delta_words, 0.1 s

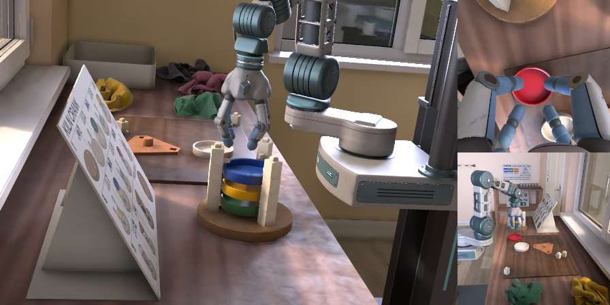R 66 405 1366, -1 100 0, -64 0 77, 52, tips 0 -35 158, 35 0 158, 0 35 157, -35 0 158. Camera 509, 3 31 95, 100 -9 0

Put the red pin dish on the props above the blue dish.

R right 5 down 22 away 17 ccw 2 open 1t500500500i500500500m500500500r500500500
